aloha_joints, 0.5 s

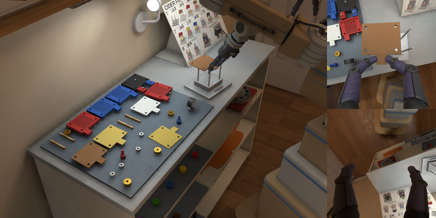R joints 133 10 -116 95 -69 39 84, 387 -133 267, 0 0 -100, 0 100 0, 126, tips 0 -74 146, 0 74 147. L joints 116 35 -122 130 -73 -23 -73, 413 289 148, 47 12 -88, 26 -97 0, 16, tips 0 17 145, 0 -16 146. Torso joints 500. Base. Camera -495 1073 871, 67 -41 -62, -52 -85 0
[2.030, 0.616, -2.122, 2.276, -1.269, -0.397, -1.277, 0.13, 0.000, 0.017, 0.145, 0.000, -0.016, 0.146, 2.314, 0.171, -2.017, 1.664, -1.202, 0.678, 1.458, 1.00, 0.000, -0.074, 0.146, 0.000, 0.074, 0.147, 0.500, 0.000, 0.000, 0.000]

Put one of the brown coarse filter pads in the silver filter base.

[2.013, 0.409, -2.127, 2.152, -1.250, -0.341, -1.177, 0.01, 0.000, -0.018, 0.123, 0.000, 0.033, 0.108, 2.314, 0.172, -2.016, 1.665, -1.202, 0.678, 1.459, 1.00, 0.000, -0.074, 0.146, 0.000, 0.074, 0.147, 0.500, 0.000, 0.000, 0.000]
